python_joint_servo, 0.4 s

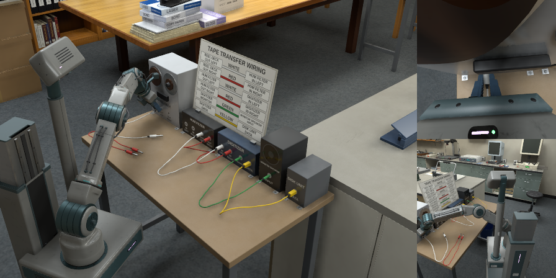R joints -94 48 22 51 -41 64 54, -46 738 58, 23 46 -86, 90 -44 0, 13. Torso joints 293. Base. Camera 975 -923 1086, -35 77 -53, 91 41 -1
arm.servo_j([-1.646, 0.838, 0.387, 0.887, -0.720, 1.114, 0.949])
arm.gripper.move(0.013)
torso.move(0.293)
base.move(0.000, 0.000, 0.000)

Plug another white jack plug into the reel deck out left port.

arm.servo_j([-1.645, 0.827, 0.379, 0.911, -0.734, 1.082, 0.964])
arm.gripper.move(0.000)
base.move(0.000, 0.000, -0.001)
